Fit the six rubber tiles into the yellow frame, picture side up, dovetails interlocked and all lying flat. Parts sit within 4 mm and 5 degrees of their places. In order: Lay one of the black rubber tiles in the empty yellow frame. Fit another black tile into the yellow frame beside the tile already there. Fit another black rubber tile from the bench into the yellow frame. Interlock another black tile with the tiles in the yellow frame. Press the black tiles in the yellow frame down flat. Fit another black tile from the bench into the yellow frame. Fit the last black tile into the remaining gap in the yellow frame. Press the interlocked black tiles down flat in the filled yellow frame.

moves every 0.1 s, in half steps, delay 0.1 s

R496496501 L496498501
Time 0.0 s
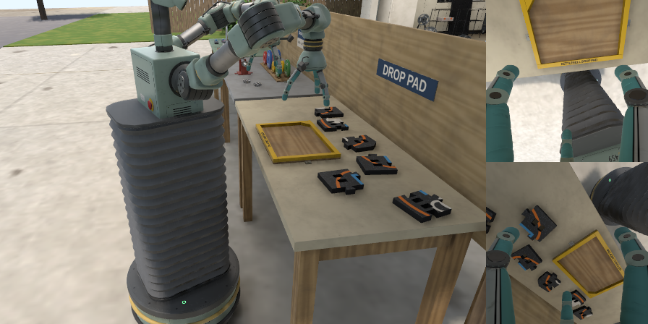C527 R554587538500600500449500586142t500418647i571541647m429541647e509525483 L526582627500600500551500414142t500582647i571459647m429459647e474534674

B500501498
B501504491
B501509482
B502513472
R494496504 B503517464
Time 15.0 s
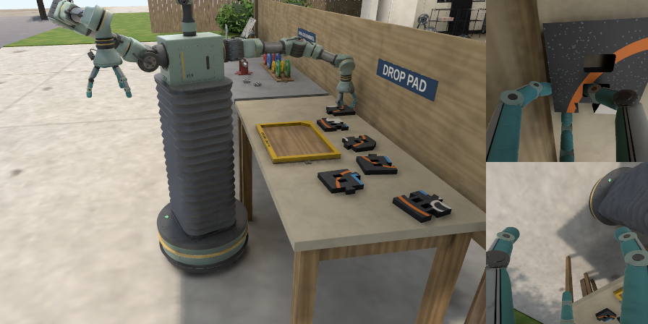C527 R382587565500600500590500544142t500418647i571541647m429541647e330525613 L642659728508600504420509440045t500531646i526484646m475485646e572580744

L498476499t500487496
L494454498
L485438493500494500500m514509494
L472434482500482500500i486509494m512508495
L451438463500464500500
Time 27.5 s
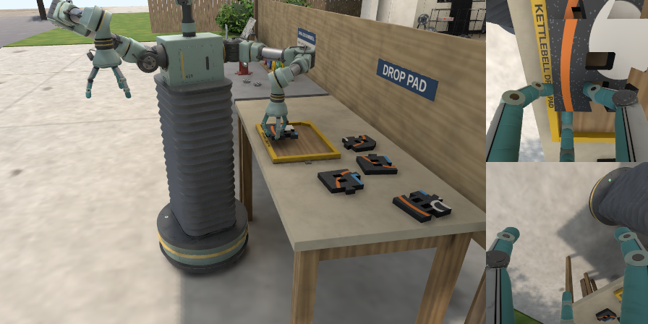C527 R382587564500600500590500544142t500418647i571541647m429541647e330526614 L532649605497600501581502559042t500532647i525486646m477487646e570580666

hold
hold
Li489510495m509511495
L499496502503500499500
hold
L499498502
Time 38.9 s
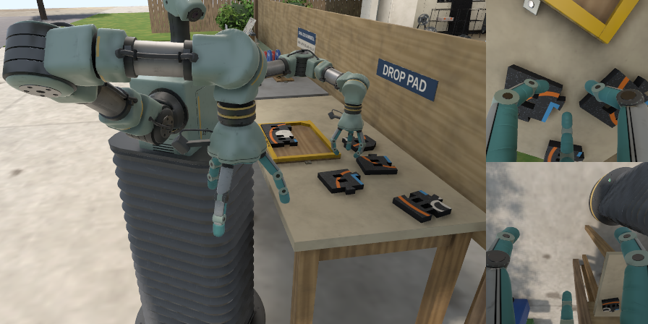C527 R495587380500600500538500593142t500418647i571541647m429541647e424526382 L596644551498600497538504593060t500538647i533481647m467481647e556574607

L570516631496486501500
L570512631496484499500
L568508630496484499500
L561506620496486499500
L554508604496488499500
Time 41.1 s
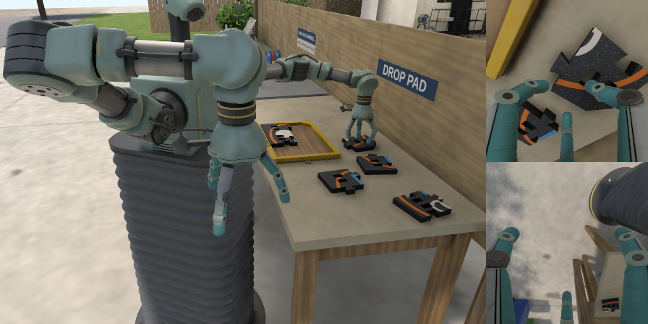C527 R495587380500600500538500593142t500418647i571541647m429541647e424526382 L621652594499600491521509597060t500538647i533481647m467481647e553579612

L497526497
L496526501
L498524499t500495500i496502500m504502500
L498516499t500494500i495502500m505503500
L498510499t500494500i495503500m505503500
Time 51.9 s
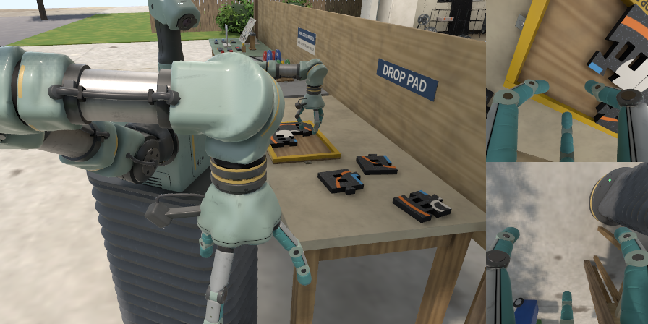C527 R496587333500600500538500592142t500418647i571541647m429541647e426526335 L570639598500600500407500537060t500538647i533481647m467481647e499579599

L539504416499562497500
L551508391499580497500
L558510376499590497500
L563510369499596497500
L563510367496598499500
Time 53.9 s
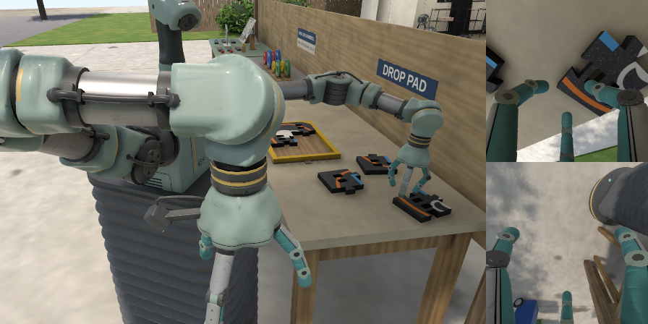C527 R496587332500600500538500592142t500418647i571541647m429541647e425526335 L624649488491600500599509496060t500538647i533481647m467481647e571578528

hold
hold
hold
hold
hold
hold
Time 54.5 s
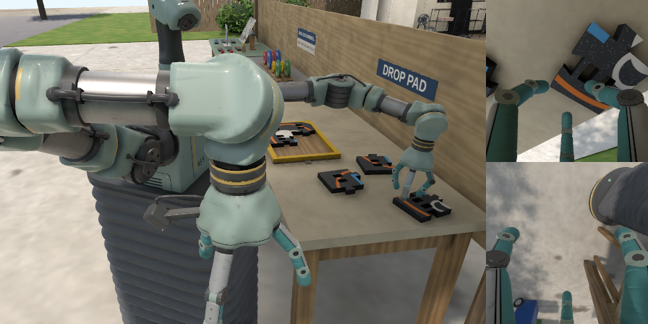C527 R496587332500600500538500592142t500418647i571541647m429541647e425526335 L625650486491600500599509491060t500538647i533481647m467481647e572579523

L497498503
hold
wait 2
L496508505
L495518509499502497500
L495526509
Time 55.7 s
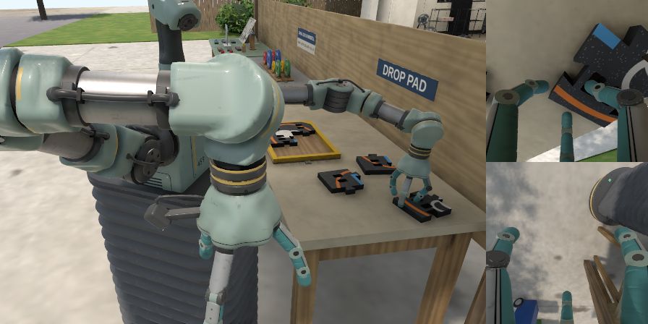C527 R496587332500600500538500592142t500418647i571541647m429541647e425526335 L625657487491600500599509490058t500537647i532481647m468481647e571583524

L497504501t500494500i495503500m505503500
L497502503t500499500i495503500m505503500
Li498501500m500501500
Lt500494498i494503498m507505497
Lt500487496i488507495m513508495
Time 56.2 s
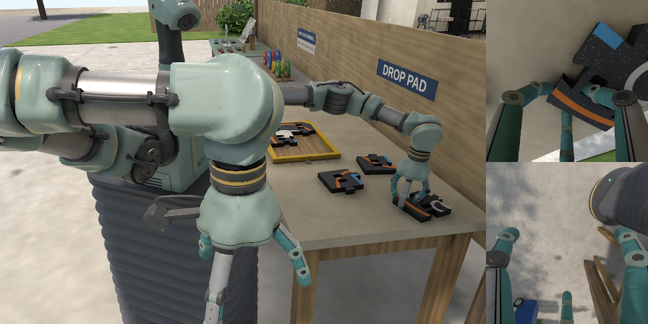C527 R496587332500600500538500592142t500418647i571541647m429541647e425526335 L625659487491600500599509490048t500532647i527485647m472484647e571584524

Lt500484494i484509493m518511492
Lt500485495
L497494501
L497474501i485510494
L497452503500498500500
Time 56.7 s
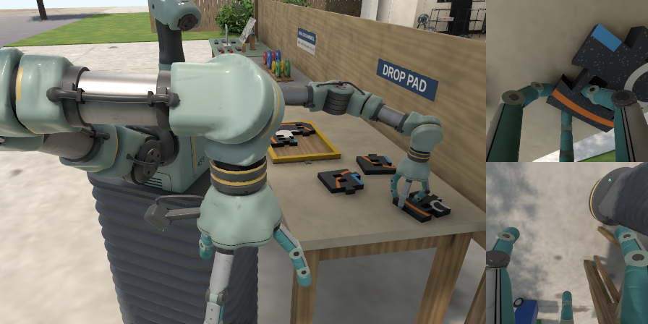C527 R496587332500600500538500592142t500418647i571541647m429541647e425526335 L625659487491600500599509490043t500529646i525485646m474484646e571584524

L494436513500492500500
L486432529500482500500i487509494m515510494
L477440558499464497500
L468454584499446497500
L459472611499430497500
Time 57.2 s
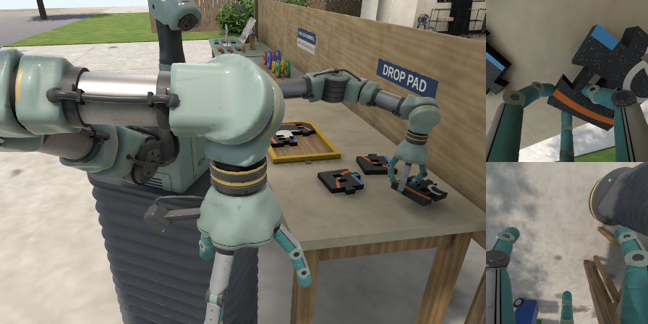C527 R496587332500600500538500592142t500418647i571541647m429541647e425526335 L623646494492600499599508506042t500530647i524486646m475485646e570577532

L453486623501420498500
L450494631501414498500
L450496631501414498500
L450496631501412498500i488509495m514510494
L448496630501412498500
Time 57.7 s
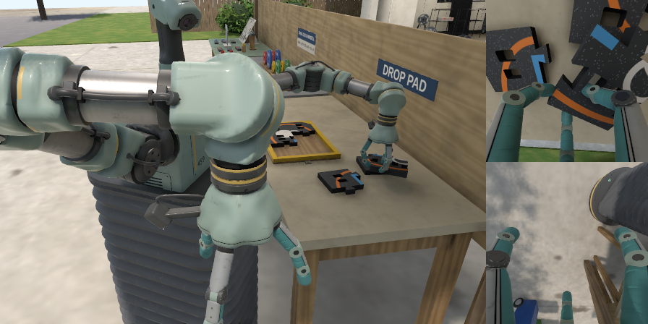C527 R496587332500600500538500592142t500418647i571541647m429541647e425526335 L612644523496600495575507566042t500530647i524486645m475485646e557576561

L448496630503412499500
L448496630503414499500
L449494628503414499500
L449496628503414499500
L451496629504414501500
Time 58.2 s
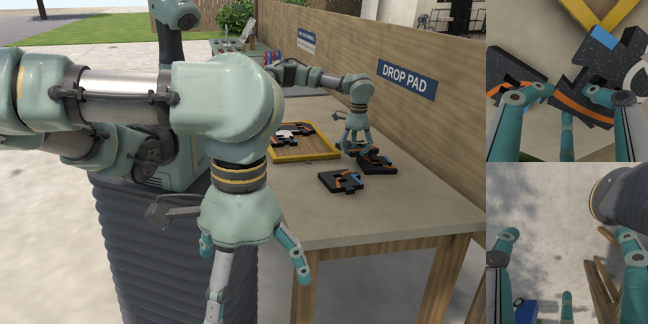C527 R496587332500600500538500592142t500418647i571541647m429541647e425526335 L601644554501600494513506599042t500530647i524486645m474485646e537578582

L451496629504414501500i489510495m513511494
L451496629504414501500
L449496628504412501500
L449498628504412501500
L449500627504414501500
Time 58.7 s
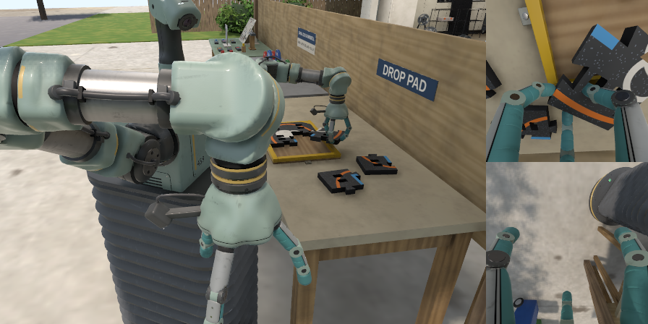C527 R496587333500600500538500592142t500418647i571541647m429541647e425526335 L590645585503600497445504584042t500531647i524487645m474486646e520578592

Re504500499 L455506618504422501500e464508513
L460512601504432501500
L472518573504450501500
L480518546502468501500
L488512523502484501500
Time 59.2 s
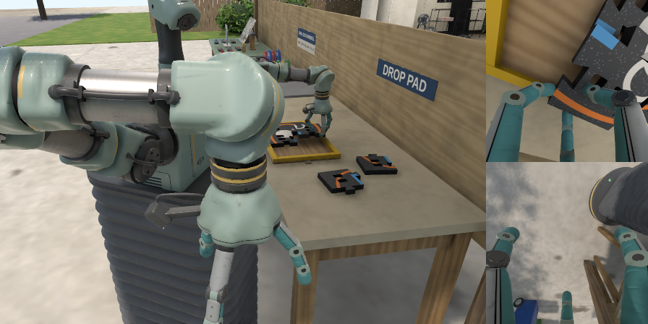C527 R496587333500600500538500592142t500418647i571541647m429541647e425526335 L582648608503600500411502545042t500531647i524487645m474486646e511579596

hold
hold
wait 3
L499494497t500484494i490510496m512511495
L497494495
hold
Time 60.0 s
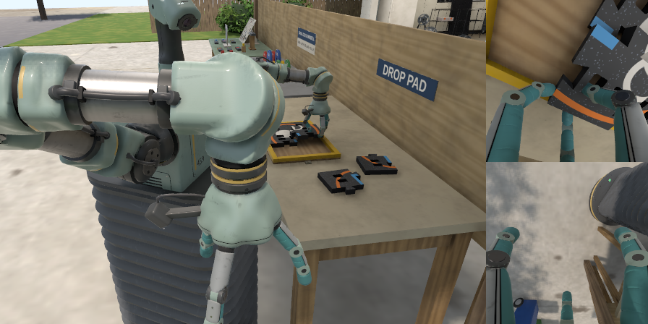C527 R496587333500600500538500592142t500418647i571541647m429541647e425526335 L581650611503600501408502538042t500531647i524487646m474486646e511579596

L497494497
hold
hold
L499498497501502504500
L499502497502502507500
L499506497
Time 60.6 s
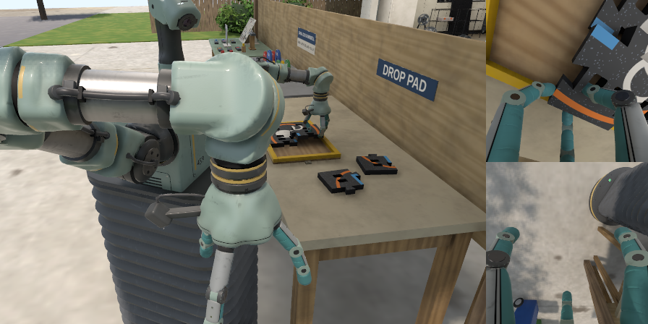C527 R496587333500600500538500592142t500418647i571541647m429541647e425526335 L581650611502600501408501539042t500531647i524487646m474486646e511579596

L498508499
L498510499
L498510499
L498510499
L500508500501500498500
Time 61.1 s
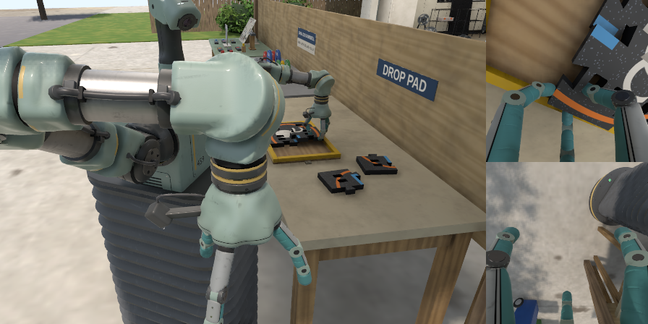C527 R496587333500600500538500592142t500418647i571541647m429541647e425526335 L581653611500600501408499539043t500531647i524487646m474486646e513579595

L500506500
L500504500501498498500
L500504500
L498504499499500497500t500488496i493508497m509509497
L498502499t500496499i497503499m503503499
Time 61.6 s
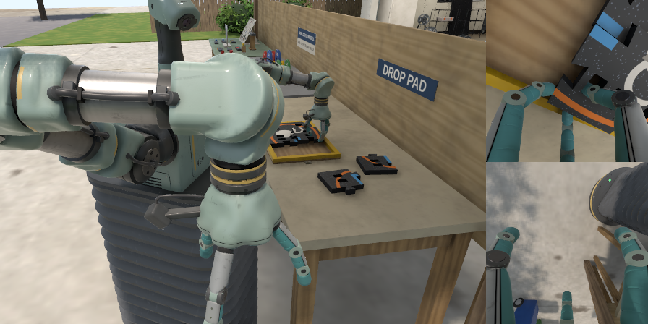C527 R496587332500600500538500592142t500418647i571541647m429541647e425526335 L581655611501600502408500538042t500531647i525487646m475486646e514579595

L498500499t500501500i500499500m499499500
L498498499t500502500i502499500m498499501
L498494499t500503500i503498500m497498501
L496484499t500503500i504498500m496498501
L496476501500498500500t500503500i504497500m495497501
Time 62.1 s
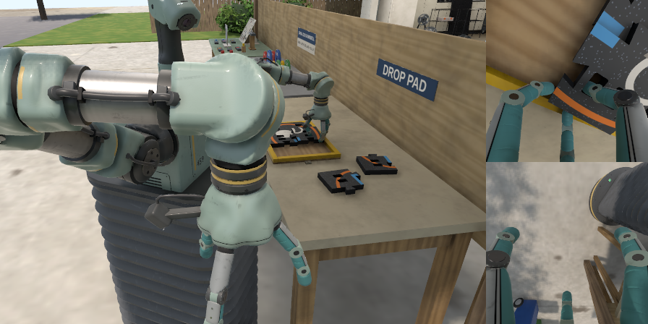C527 R496587332500600500538500592142t500418647i571541647m429541647e425526335 L581654611502600502408501539049t500534647i527485647m472485646e513579595

L492470504500486500500t500501500m497498500
L487470508499474502500
L477474520499464502500
L467480529497458501500
L463490536497456501500
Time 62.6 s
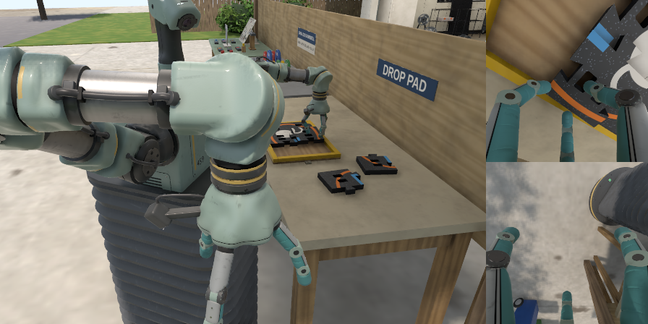C527 R496587332500600500538500592142t500418647i571541647m429541647e425526335 L579649613501600501402500522056t500536647i531483647m469482646e511579596

L466500533497456501500
L476510522499466502500
L487520508500478500500
L496526501
L495532503
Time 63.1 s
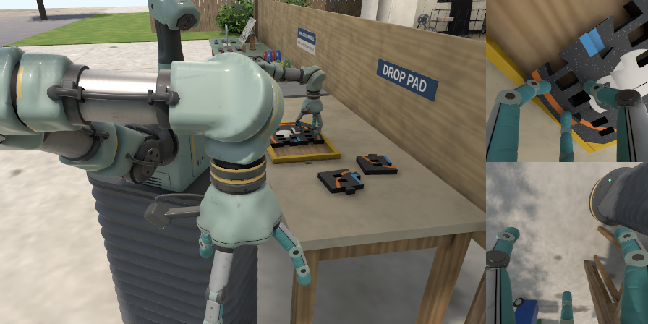C527 R496587332500600500538500592142t500418647i571541647m429541647e425526335 L573651619500600500400500495055t500536647i531483647m470481646e507579597

L496532505t500501500
L494530506
L494522504m500501501
hold
Li501500501
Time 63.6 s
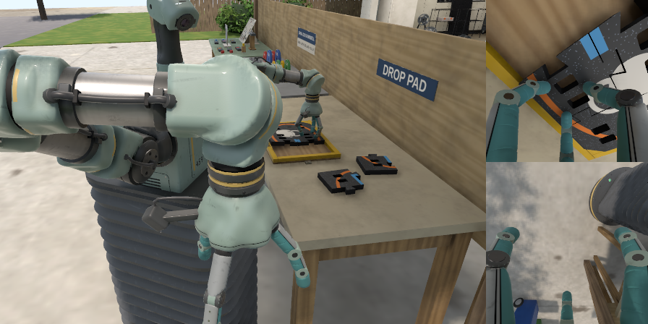C527 R495587332500600500538500592142t500418647i571541647m429541647e425526335 L573654619501600500400501494055t500535646i531482646m469481646e508579597

Lt500502501m500502501
hold
L497518503t500507501i505497501m495500501
L497506501t500518501i514492501m486494501e503508499
L498490499t500530500i525486500m476488501
L498474499t500540497i535480498m465482499
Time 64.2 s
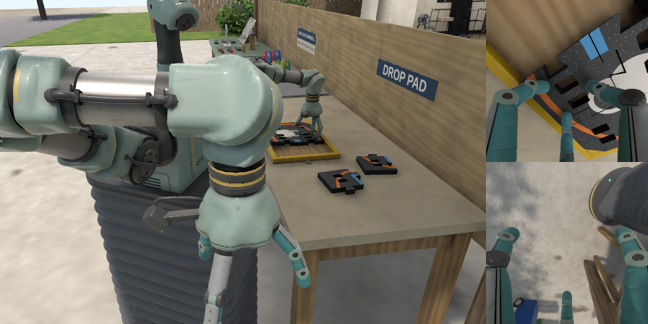C527 R496587332500600500538500592142t500418647i571541647m429541647e426526335 L573654619500600500400500494068t500545647i535480646m464480646e508580597

L496464499500500500500t500522498i527484497m467482495
L488468498500496500500t500505500i509495499m490493498
L477482501500490500500t500495502i498501501m503500500
L463492503500482500500i494503501m508504502
L453496508500478500500i496502501m505503501
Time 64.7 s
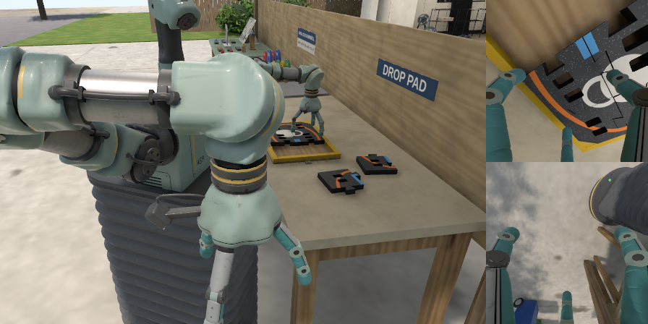C527 R496587332500600500538500592142t500418647i571541647m429541647e425526335 L571649619500600500401500490126t500569647i562464646m437464646e505579598

L448496510500474500500t500499500
L446494511500474500500
L446494511500474500500m501500500
L446494510500474500500e449506506
L446494510500474500500e450508504
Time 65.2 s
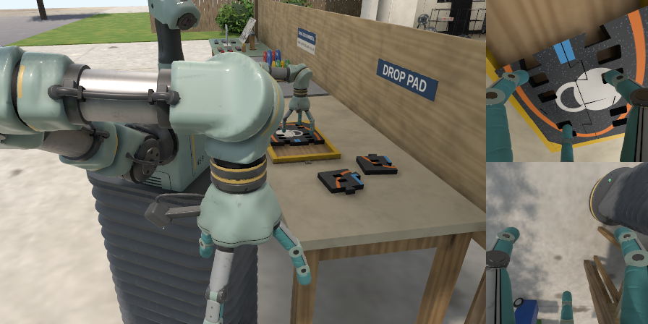C527 R496587333500600500538500592142t500418647i571541647m429541647e425526335 L559648622500600500405500470120t500568647i559466647m441466646e494579600

L449496508500474500500e453508503
L457494509500478500500e461502502
L466498506500484500500e475504500
L480506502500490500500
L492514499500496500500
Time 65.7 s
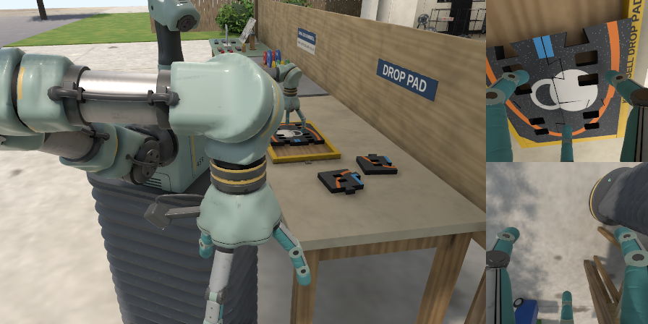C527 R496587333500600500538500592142t500418647i571541647m429541647e426526335 L549648624500600500412500453120t500568647i559466647m441466646e484581601

L496524501
L497520501
L497520501
L497520501
L497522501
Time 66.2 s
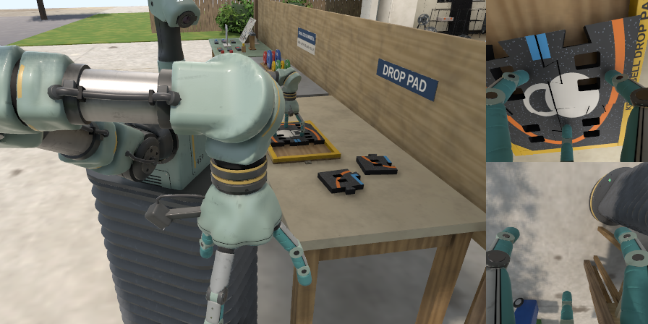C527 R496587332500600500538500592142t500418647i571541647m429541647e426525334 L549653624499600500412500452121t500569646i559466646m441466646e483583601

L497526503
L496526505
hold
hold
Lt500498501i499501501m501501501
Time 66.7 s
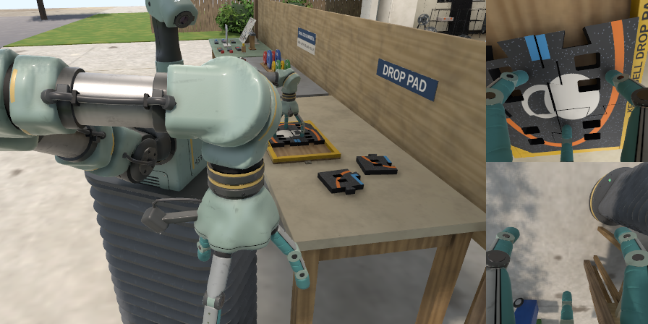C527 R495587331500600500538500592142t500418647i571541647m429541647e426525334 L549653624501600499412500453121t500569646i559465646m441466646e484583601

hold
L496520505t500502501i502499502m498499502
L497510501t500509501i509495502m491495501
L498496499t500511500i511495501m489494500
L500484500t500510499i511495499m492495499
L500472500501502503500t500506499i506497499
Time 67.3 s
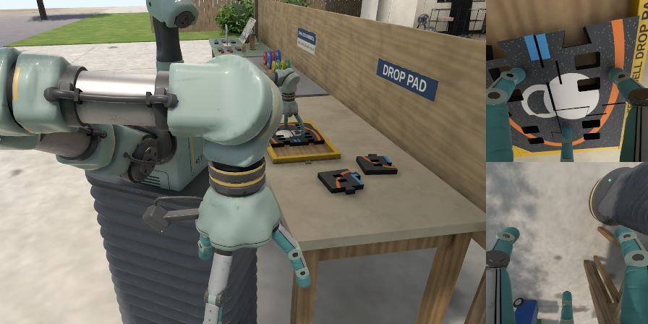C527 R496587332500600500538500592142t500418647i571541647m429541647e426525334 L548653624501600500412501453138t500577647i567461647m433462647e483583601

L498472499501512503500t500499500i500499500m501500500
L494482498502526501500i497501500m502501500
L493492502500544500500t500497500i496502500
L492496506500558500500
L494496506500566500500t500499500e502492501
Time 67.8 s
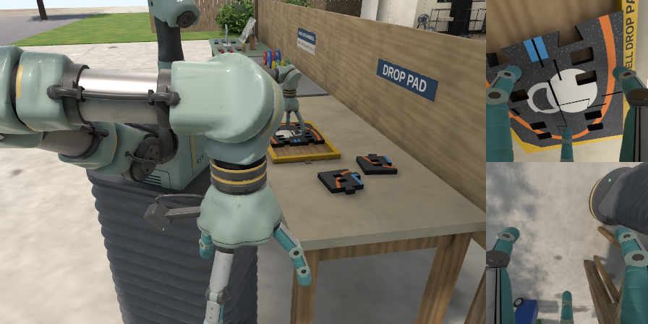C527 R496587332500600500538500592142t500418647i571541647m429541647e426525334 L548650624499600500406500466141t500579647i568461647m432461647e483580601

L494496506500568500500e500494500
L494496506500568500500e497494501
L492496506500570500500
L492498504500570500500
L492492504500568500500
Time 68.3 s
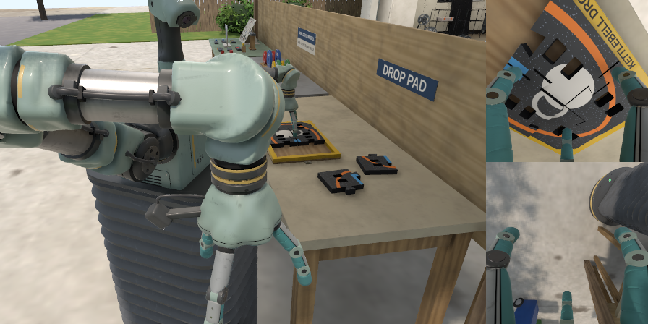C527 R496587333500600500538500592142t500418647i571541647m429541647e426526334 L547650626499600501402499521140t500578647i568461647m432461647e483578601

L492496506500568500500
L492496506500568500500
L492496506500568500500e497496501
L492496506500566500500
L494496504500556500500
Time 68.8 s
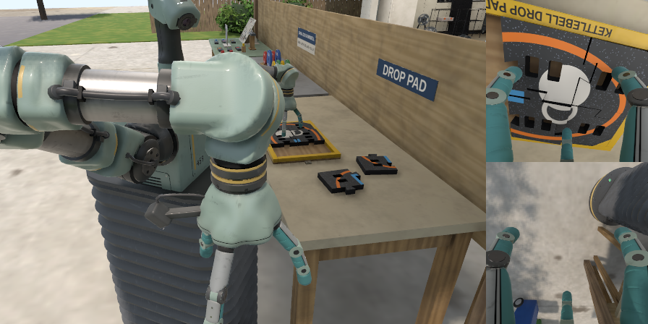C527 R496587332500600500538500592142t500418647i571541647m429541647e426526334 L546649627499600501428499570140t500578647i568461647m432461647e482575601

L494500504500544500500
L497504501500524500500
L497512501500510500500
L498518499
L498520499
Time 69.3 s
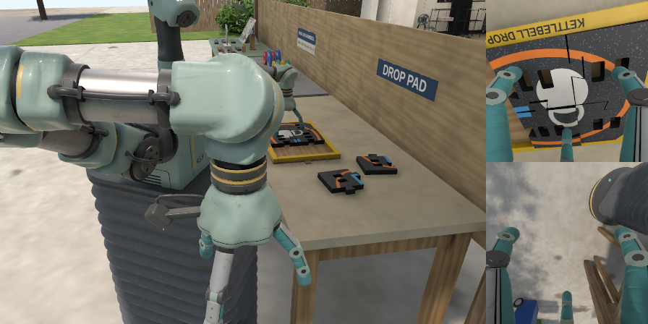C527 R496587332500600500538500592142t500418647i571541647m429541647e426525334 L545650628499600501452499588140t500578647i568461647m432461647e483574601

L498518499
L497518501
L497520503
L496526505
Lm501501501
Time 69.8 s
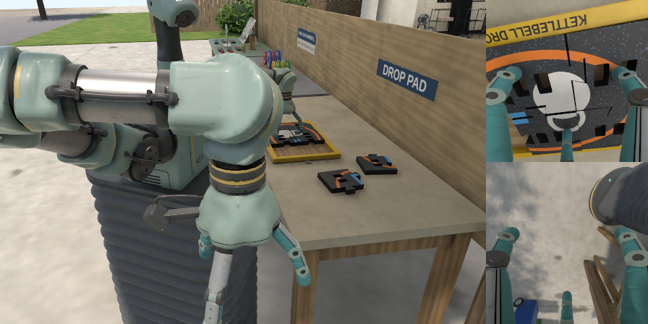C527 R496587332500600500538500592142t500418647i571541647m429541647e426525334 L545654628501600500453500588141t500578646i568461646m432460646e483576601

Li499501501
hold
Lm502501501
Li498501501
Lt500501501i500500501m500501501
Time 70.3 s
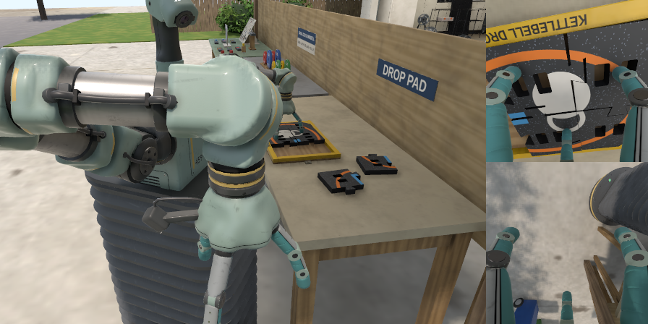C527 R496587332500600500538500592142t500418647i571541647m429541647e426525334 L545654628501600501452500588142t500578646i569460646m432460646e484576601

L497510501
L499496497t500502500
L499484497t500502500m499500501
L501474498499502502500t500501500m501501501e494496500
L508474496500510500500t500495501i494504502m507503502e504498499
L519482494500520500500t500489502i487508503m514508503
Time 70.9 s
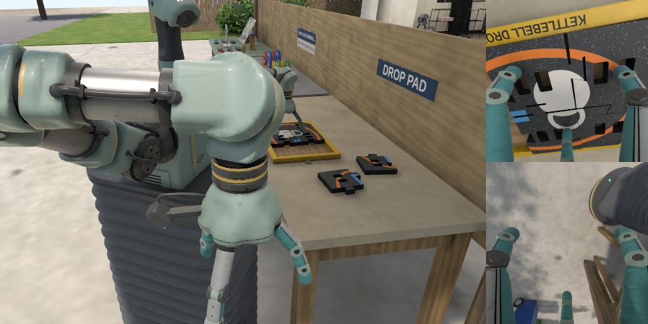C527 R496587333500600500538500592142t500418647i571541647m429541647e426525334 L546652628500600500453500588142t500580647i569460647m431461647e483575601

L532490492500534500500t500499499i500500499m499499499
L546494490500546500500t500498500i498501500m502501500
L552496490500552500500t500505498i507496497m493496497
L552496490500552500500t500503499
L543496491500542500500
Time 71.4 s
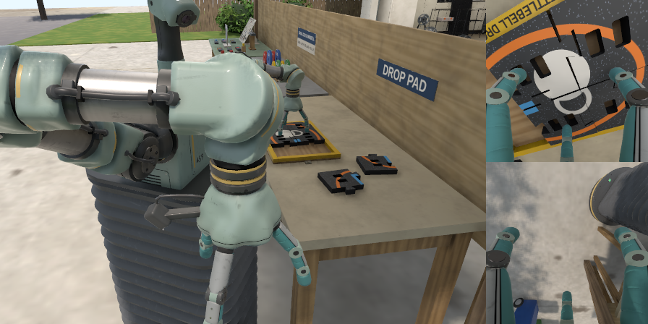C527 R496587332500600500538500592142t500418647i571541647m429541647e426525334 L554650626499600500480500598131t500575647i563463648m437464648e491574600

L532496492500532500500
L516504495501518498500
L505510497
L497516501
L497518501500500500500
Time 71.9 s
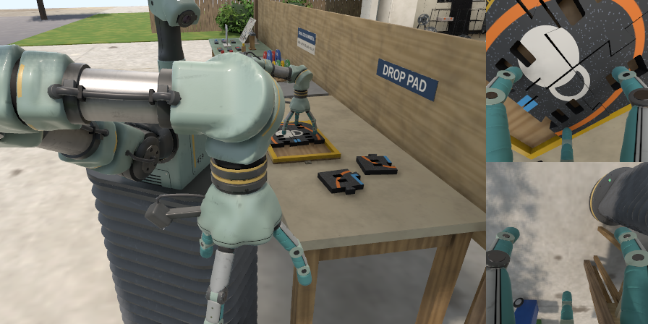C527 R496587332500600500538500592142t500418647i571541647m429541647e425525334 L561651625500600500503500600139t500578646i567461646m433461646e498574599

L497520501
L497520501
L497520503
L496526505i500500501e509512497
Li499500501e508512496
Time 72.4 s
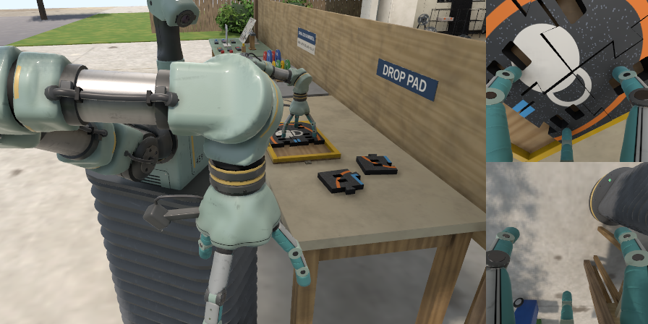C527 R496587332500600500538500592142t500418647i571541647m429541647e426525334 L561654625501600500503500600141t500579646i568461646m433461646e499575599

L496526505t500499501m500500501
Lt500498501
hold
Lt500498501i498501502
Li497501502m499500501
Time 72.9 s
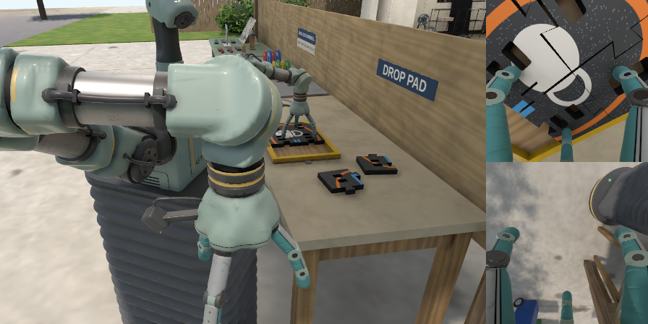C527 R495587332500600500538500592142t500418647i571541647m429541647e426525334 L561654625501600500503500600142t500579646i569460646m433461646e499576599

L496520505t500498501
L496514505
L496510505t500497501i496502501m500501500
L496506505
L496504507
Li496503502m501502500
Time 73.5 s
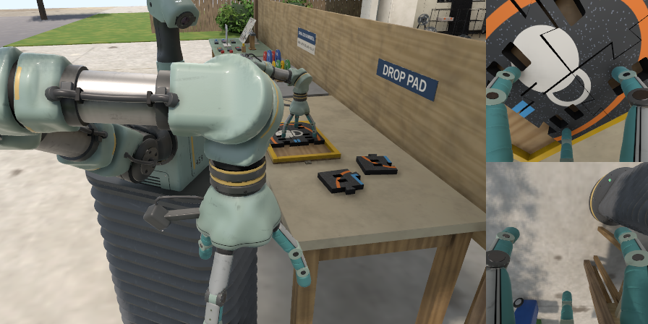C527 R496587332500600500538500592142t500418647i571541647m429541647e426525334 L561654625500600501503499600142t500578647i568459646m432460647e499576599

L496504505i497504502
L497502503m501503501
Lt500499501
hold
Lt500500501m502503501
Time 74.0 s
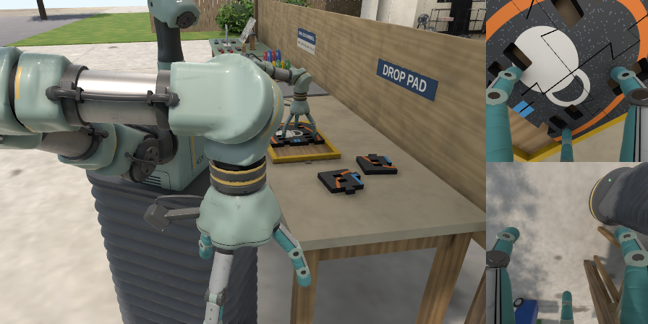C527 R496587332500600500538500592142t500418647i571541647m429541647e425526334 L561654626500600500503500600140t500577647i567461647m432461647e499576599

Lt500500499
Lt500500499
Li498503500m502502500
L496504505t500501500
Li498502500
L496504507
L495504509i499502501
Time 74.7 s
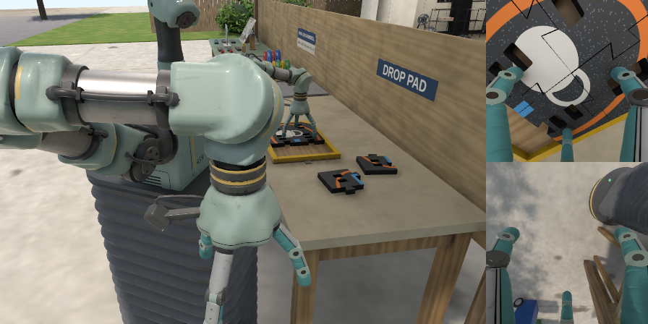C527 R496587332500600500538500592142t500418647i571541647m429541647e426526334 L561654626500600500503500600138t500577647i567462647m432462646e499576599

Li499502501m502501501
L494504504
Lt500502499i500502500
hold
Li500502501
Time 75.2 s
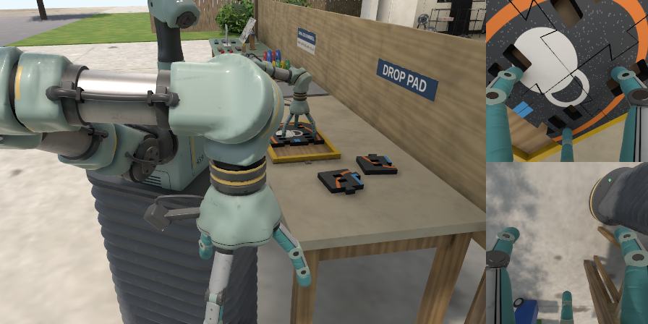C527 R496587332500600500538500592142t500418647i571541647m429541647e425526334 L561654626500600500503500600139t500578647i567461647m432462646e499576599

hold
Lm502500501
L497500503t500502500i502500500m500499501
L495490503i502500500m499499501
L498478499i502500500m499499501
L504468487500504500500i501499500
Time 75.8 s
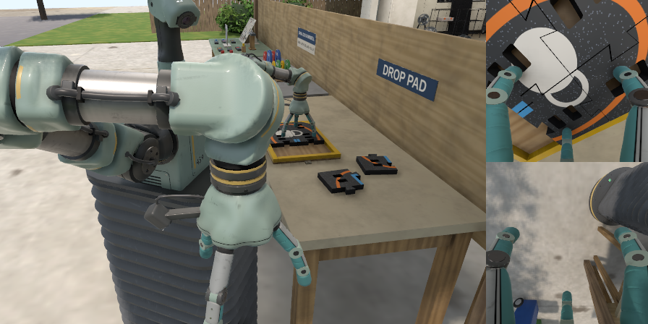C527 R496587332500600500538500592142t500418647i571541647m429541647e426526334 L561654627500600500503500600142t500580646i569461647m432461647e499575599

L516464472500510500500t500494501i496501500m503502500
L532468447500520500500t500486501i490505500m509505500
L551474422497530501500i490505500m508505499
L568484398497538501500t500491500i491505500m508505499
L576492384496544501500t500495499i491505499m508505499
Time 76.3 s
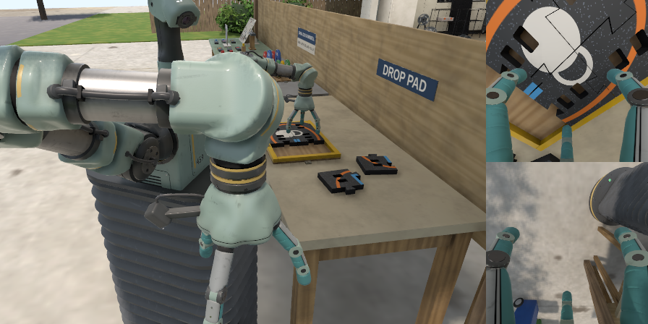C527 R496587332500600500538500592142t500418647i571541647m429541647e426526334 L566647618499600499514501599124t500569647i561465647m439465648e501573599

L582498375496546501500t500496500i491505500m509505500
L582498375495546503500t500495500i490505500m510505500
L582498375497546503500t500493500i490506500m510506500
L582498375497546503500t500492500i490506500m510506500
L582496375497548501500t500492500i490506500m510506500e597518450
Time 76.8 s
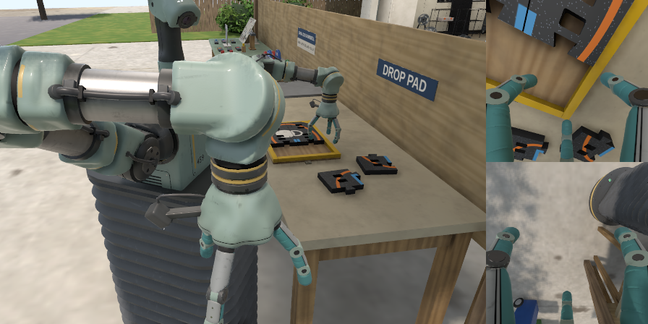C527 R496587332500600500538500592142t500418647i571541647m429541647e425526334 L586647590497600497549504587097t500560647i547473647m452472647e518576593

L583496376496548501500t500492500i490506500m510506500e602514439
L583498376497546501500t500492500i496503500m509505500e604510429
L581502377497546503500t500492500i495503500m505503500e608510416
L574504385497542503500t500489500m503502500
L564506401497538501500t500498499i495502499m504502499
